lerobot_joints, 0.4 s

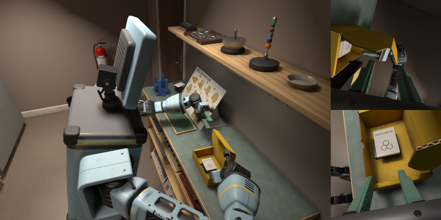R joints 103 51 -104 108 112 -44 -46, 448 -129 76, 2 63 -77, 100 -3 0, 44. L joints 58 33 -34 82 125 -72 26, 519 116 177, -4 -99 -12, 11 -12 99, 40. Torso joints 487. Base. Camera 79 -664 848, 21 81 -55, 96 -27 -3
{"right_j1.pos": 102.8, "right_j2.pos": 51.4, "right_j3.pos": -103.8, "right_j4.pos": 107.7, "right_j5.pos": 112.0, "right_j6.pos": -44.2, "right_j7.pos": -45.7, "right_grip.pos": 40, "left_j1.pos": 58.2, "left_j2.pos": 33.4, "left_j3.pos": -33.6, "left_j4.pos": 82.2, "left_j5.pos": 125.2, "left_j6.pos": -71.9, "left_j7.pos": 25.7, "left_grip.pos": 37, "t1.pos": 487.4, "forward.pos": 0.0, "left.pos": 0.0, "turn_left.pos": 0.0}

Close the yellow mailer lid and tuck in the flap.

{"right_j1.pos": 102.2, "right_j2.pos": 50.7, "right_j3.pos": -104.7, "right_j4.pos": 106.9, "right_j5.pos": 111.1, "right_j6.pos": -44.1, "right_j7.pos": -45.5, "right_grip.pos": 40, "left_j1.pos": 64.3, "left_j2.pos": 32.9, "left_j3.pos": -33.3, "left_j4.pos": 76.3, "left_j5.pos": 115.6, "left_j6.pos": -80.1, "left_j7.pos": 0.6, "left_grip.pos": 37, "t1.pos": 486.4, "forward.pos": 0.0, "left.pos": 0.1, "turn_left.pos": 0.0}
